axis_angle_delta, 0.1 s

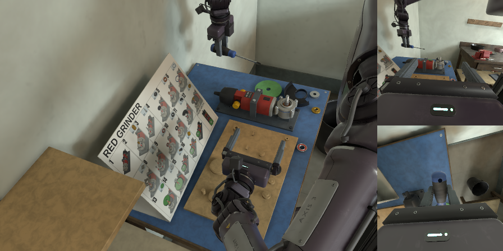R 574 -342 129, -1 0 -100, -14 -99 0, 33. L 303 76 200, -1 -100 0, -100 1 1, 110. Base. Camera 164 609 898, 36 -55 -75, -90 -42 -12

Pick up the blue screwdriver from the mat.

right position: -0.6 0.0 0.4; rotation: 0.00 -1.00 -0.01 0.4; gripper: 0.0
left position: -0.7 0.1 0.2; rotation: -0.12 -0.99 0.11 0.3
base: -4.1 0.1 -0.1
